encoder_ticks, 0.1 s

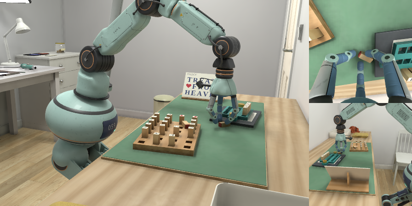R joints 16 34 77 4 58 -63, 547 -160 38, 1 0 -100, 70 71 0, 28, tips 0 -22 147, 19 11 147, -19 11 147. Torso joints 155. Base. Camera 652 -1195 345, -31 92 -24, 94 33 3
2231,2436,2923,2089,2705,1329,28,0,-22,147,19,11,147,-19,11,147,155,0,0,2048

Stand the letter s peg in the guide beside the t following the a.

2230,2442,2929,2090,2692,1329,27,0,-22,147,19,11,147,-19,11,147,155,0,0,2048
